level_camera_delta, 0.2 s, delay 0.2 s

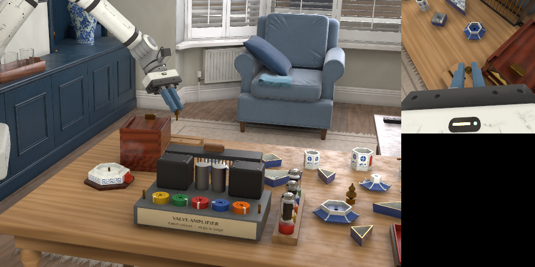R -63 433 1651, 49 70 -52, -73 0 -68, 14. Base. Camera 568, 1 30 95, 100 -2 0

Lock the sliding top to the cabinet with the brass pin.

R461422458500520500486 B500500500
